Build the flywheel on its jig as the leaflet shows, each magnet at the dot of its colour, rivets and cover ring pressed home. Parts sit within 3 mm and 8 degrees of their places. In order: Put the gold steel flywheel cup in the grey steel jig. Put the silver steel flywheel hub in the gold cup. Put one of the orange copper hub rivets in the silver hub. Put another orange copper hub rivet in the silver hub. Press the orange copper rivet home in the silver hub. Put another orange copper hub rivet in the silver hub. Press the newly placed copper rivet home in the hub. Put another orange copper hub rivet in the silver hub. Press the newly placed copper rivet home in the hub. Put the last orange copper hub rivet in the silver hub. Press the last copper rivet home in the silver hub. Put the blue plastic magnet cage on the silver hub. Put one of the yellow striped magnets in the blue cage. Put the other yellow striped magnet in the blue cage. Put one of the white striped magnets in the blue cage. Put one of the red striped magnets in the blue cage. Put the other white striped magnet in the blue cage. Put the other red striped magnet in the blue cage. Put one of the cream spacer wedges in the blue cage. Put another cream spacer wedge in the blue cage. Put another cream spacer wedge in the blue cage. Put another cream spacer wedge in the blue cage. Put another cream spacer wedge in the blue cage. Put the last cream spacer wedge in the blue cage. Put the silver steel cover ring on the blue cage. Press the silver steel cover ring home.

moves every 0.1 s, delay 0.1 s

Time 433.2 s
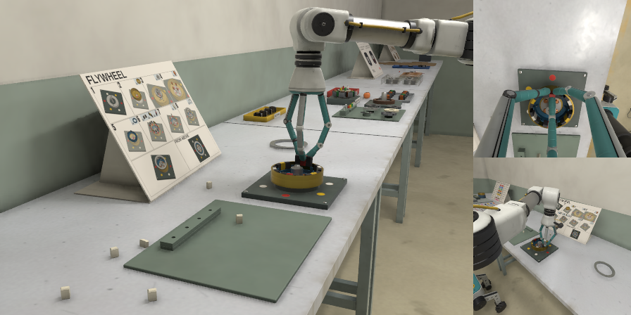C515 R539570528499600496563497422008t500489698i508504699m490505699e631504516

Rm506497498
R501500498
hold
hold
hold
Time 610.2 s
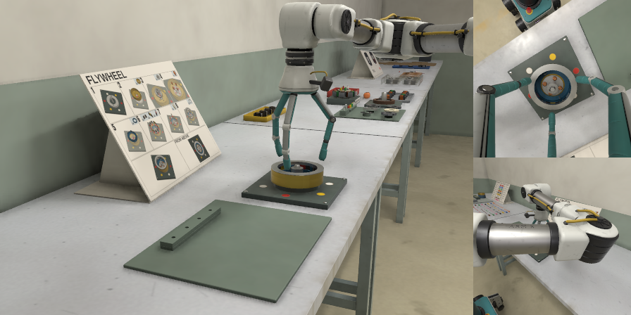C515 R533567516500600500401500489104t500443699i555532700m453527699e602505575

Rt500509500i494496501m509495500
R501501499t500502500i498499500m500501500
Ri496498500m497502500
Ri498499499m495503500
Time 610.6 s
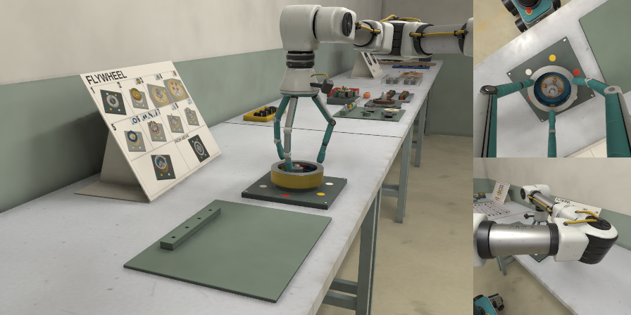C515 R534568516500600500401500489092t500448699i548528700m457525700e602505575

hold
Rt500499500
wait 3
R500500498
R500501498
R501503497
R501503497
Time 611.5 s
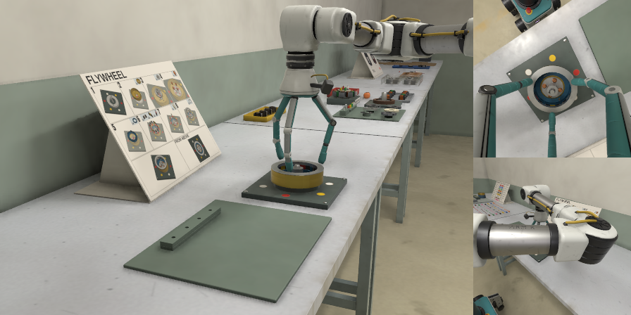C515 R533569516500600500401500489095t500446699i546527699m454527699e602506575

R501503497
R500502498
R500502499
R501503499
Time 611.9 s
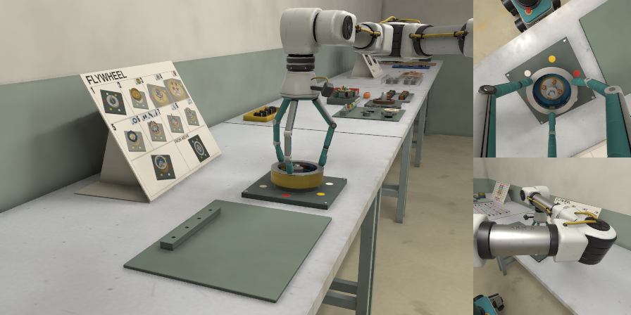C515 R534570515500600500401500489095t500446699i546527699m454527699e602506575

R501504499i501501501
R501505499
R501506499
R501507499
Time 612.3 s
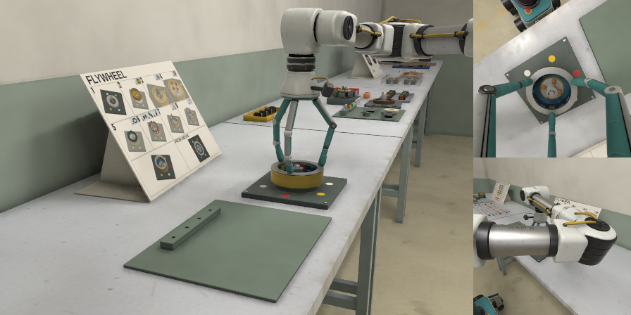C515 R534570515500600500401500489094t500446699i546526699m453527699e602507575

Ri502501501
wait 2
Rm499501501
Ri502502502
hold
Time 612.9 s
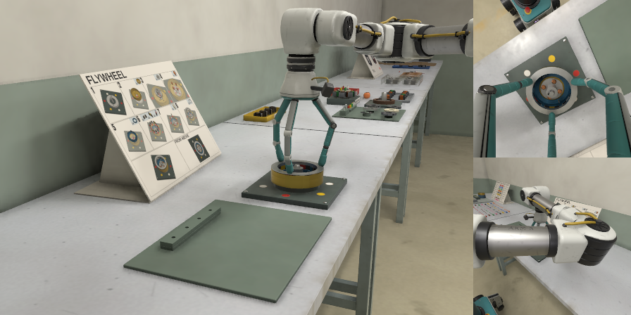C515 R533570515500600500401500489094t500446699i546526699m454527699e602507575

hold
R501509499t500500501i503503501m499502501
R501510499
R501512499
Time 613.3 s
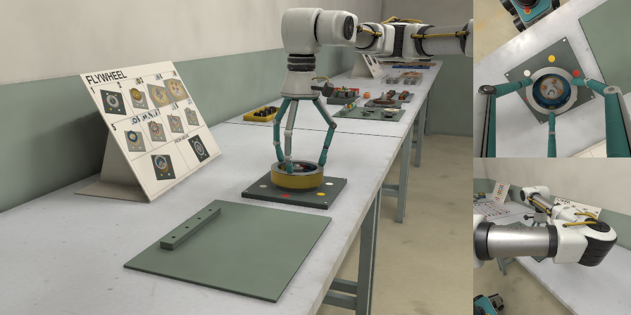C515 R533570515499600500401499489094t500446699i546526700m454526700e602507576

R501513499
R501515499
R501516499i504503501
Ri504504501
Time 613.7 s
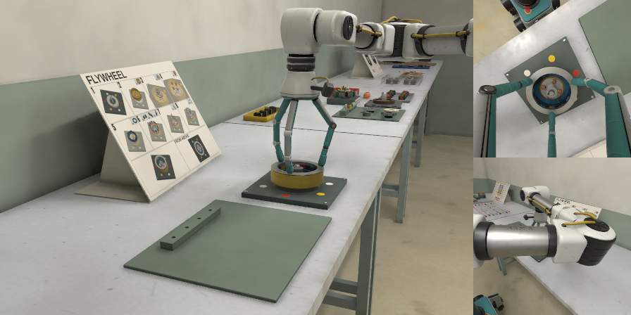C515 R533570515500600500401500489094t500446700i546526699m454526700e602507575

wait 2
Rm499503500
Rt500501500
R501516499i504505502
Ri505505502m499503501
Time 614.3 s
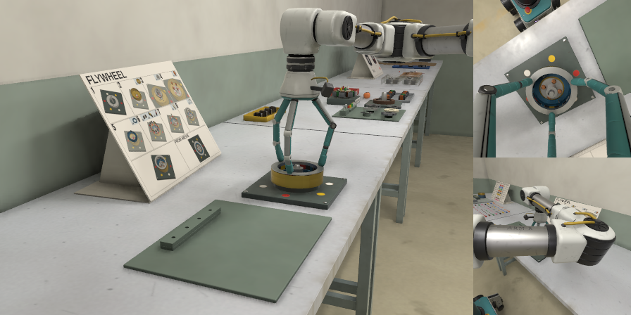C515 R533570515500600500401500489095t500446700i546526699m454526699e602507575

Rt500501501
Rm499504502
Ri505506502
R501514499
R501512499
R501509499m498504501
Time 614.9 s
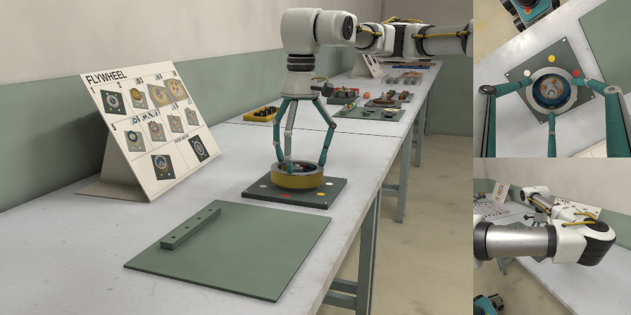C515 R533570515500600500401500489094t500446699i546526699m454526699e602507575

R501506499i506507502
R501503499t500501501m498504501
R501501498m498504501
R501498498
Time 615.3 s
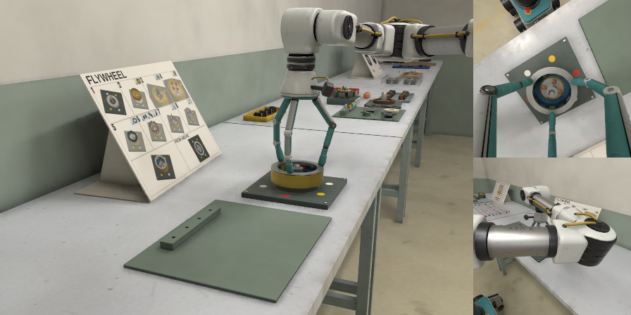C515 R534570515500600499401500489094t500447700i546527700m454527700e602507575

R500496498i506506500
R500495498t500499499
Ri498498499m501498499
Ri495495499m501497499
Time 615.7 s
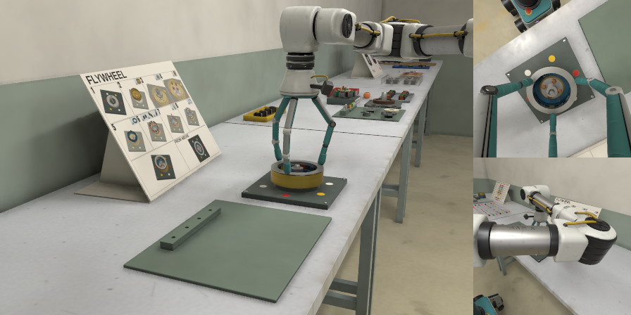C515 R533569515500600500401500489102t500446700i552533701m452530701e602506575

Rm501497499
R501499499
Ri499499500
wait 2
R500492499
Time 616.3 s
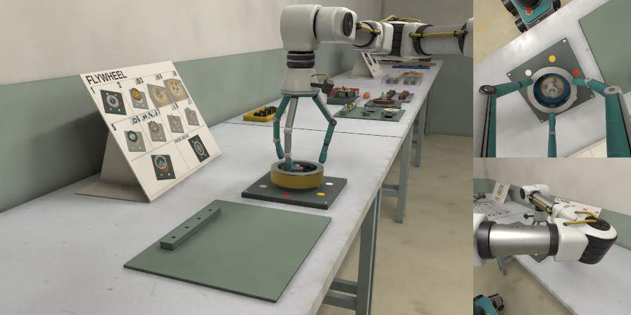C515 R534568515500600500401500489096t500446700i547528700m453527699e602506575

R500485499
R500479498
R501478498
R501484499
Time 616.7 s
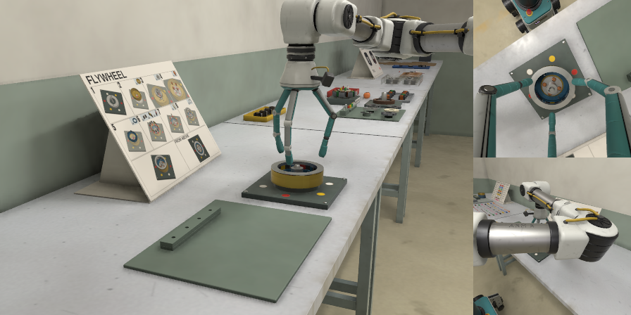C515 R534565515500600500401500489096t500446700i547528700m453527699e601504575

hold
hold
hold
R503488502t500497500i503501500m497501500e506492503
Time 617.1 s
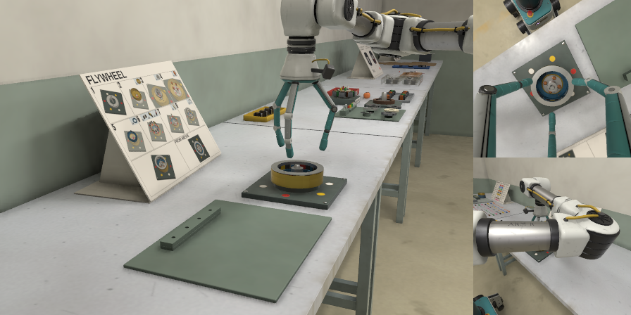C515 R534561515500600500401500489096t500446700i547528700m453527699e601502575

R506477506t500491500i507504500m492504500
R509468509t500486500i512506500m488507500
R512467511t500484500i514508500m486508500
R516469517t500484500i515508500m485509500
